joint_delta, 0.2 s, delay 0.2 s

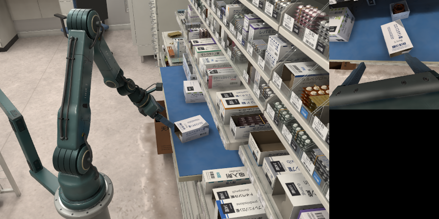R joints -24 28 131 33 -3 51, 435 33 77, 54 -34 -77, -53 -85 0, 110. Camera -273 -591 755, 62 55 -56, 64 -77 -5

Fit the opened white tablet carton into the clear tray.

R541483522476469457500
